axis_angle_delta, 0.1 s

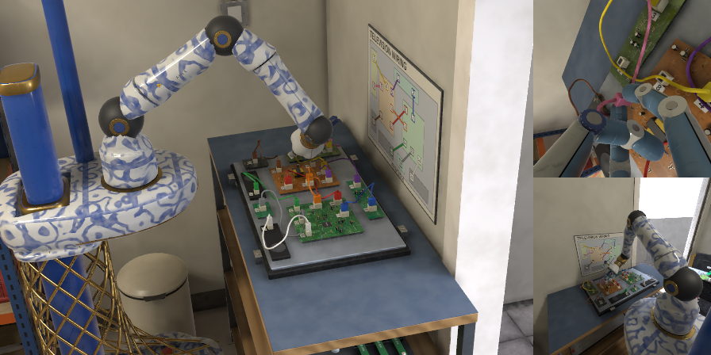R 534 68 101, 1 80 -60, -1 -60 -80, 19, tips 0 28 102, 12 2 148, -11 2 148. Base. Camera 107 -1742 1053, 15 86 -49, 98 -21 -6

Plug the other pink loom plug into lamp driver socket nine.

gripper: 0.4; thumb: 0.0 0.0 -0.1; index: -1.3 -0.4 -0.6; middle: 1.2 -0.1 -0.5
base: 0.0 0.0 0.0
